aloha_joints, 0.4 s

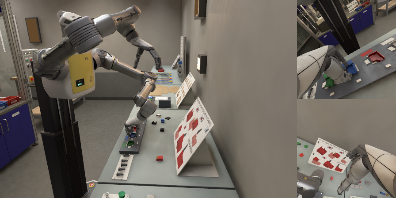R joints 101 47 -59 107 -104 99 -101, 541 -24 1334, 0 0 -100, 100 0 0, 104, tips 9 -10 133, 25 112 135, 7 113 135, -11 113 131. L joints 59 31 -79 105 102 -84 -82, 405 48 891, -6 12 -99, 97 25 -3, 13, tips 15 -29 134, 17 -70 136, 7 -48 68, -11 -47 60. Torso joints 851. Base. Camera 878 -979 1475, -31 90 -30, 95 32 -3
[1.031, 0.536, -1.371, 1.825, 1.781, -1.470, -1.436, 0.13, 0.015, -0.029, 0.134, 0.017, -0.070, 0.136, 0.007, -0.048, 0.068, -0.011, -0.047, 0.060, 1.754, 0.822, -1.030, 1.867, -1.819, 1.723, -1.768, 1.00, 0.009, -0.010, 0.133, 0.025, 0.112, 0.135, 0.007, 0.113, 0.135, -0.011, 0.113, 0.131, 0.851, 0.000, 0.000, 0.000]

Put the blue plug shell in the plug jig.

[1.000, 0.572, -1.352, 1.867, 1.750, -1.423, -1.482, 0.00, 0.016, -0.044, 0.130, 0.018, -0.056, 0.131, 0.007, -0.048, 0.068, -0.011, -0.047, 0.060, 1.754, 0.822, -1.030, 1.866, -1.819, 1.723, -1.769, 1.00, 0.009, -0.010, 0.133, 0.025, 0.112, 0.135, 0.007, 0.113, 0.135, -0.011, 0.113, 0.131, 0.851, 0.000, 0.000, 0.000]
